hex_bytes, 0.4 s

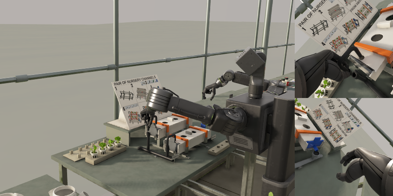R 413 489 2002, -13 99 5, -92 -14 37, 27, tips 12 19 104, 20 59 106, 6 60 106, -8 34 56, -18 33 50. L 19 554 1637, -1 100 4, 54 4 -84, 6, tips 12 -29 104, 20 -47 106, 5 -48 104, -8 -34 51, -18 -33 46. Base. Camera 1545, 0 24 97, 100 -2 0

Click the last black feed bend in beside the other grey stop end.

800800800800800800A8980080080080080080080080080080080080080080080080B80187C7F87F77F2FFF8017F17FE7FC81E7F28008008007F47F37E5800800800800800800
